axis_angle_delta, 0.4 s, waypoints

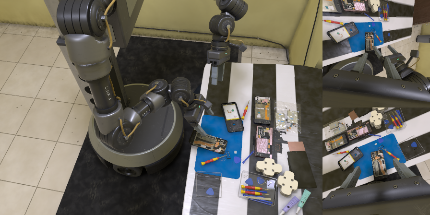R 412 -186 173, 52 -9 -85, -16 -99 0, 93. L 431 -60 300, 6 -55 -83, -36 -79 50, 49. Camera 418 -799 1203, -17 53 -83, 98 20 -7

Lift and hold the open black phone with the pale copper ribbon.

right position: 0.0 0.0 -9.9
left position: 0.0 0.0 -9.9; rotation: -0.68 -0.64 -0.35 0.1
